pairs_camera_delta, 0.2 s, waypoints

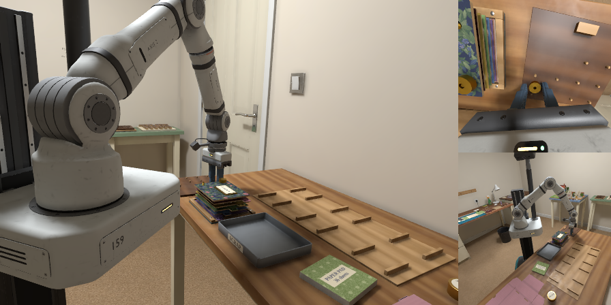R -48 110 1051, -4 97 22, -64 -19 74, 30. Base. Camera 363, 4 -98 -22

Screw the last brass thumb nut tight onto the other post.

position x=+0 y=+7 z=+2 | base forward=+0 left=+0 turn_left=+0.0
